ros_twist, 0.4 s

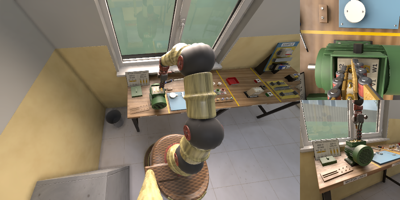R 633 11 205, -1 0 -100, -100 -7 1, 6. Camera 46 185 950, 51 -6 -86, -11 -99 0

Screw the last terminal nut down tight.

twist: {linear: {x: -0.001, y: -0.002, z: 0.000}, angular: {x: 0.00, y: -0.01, z: -2.18}}
gripper: {position: 0.000}
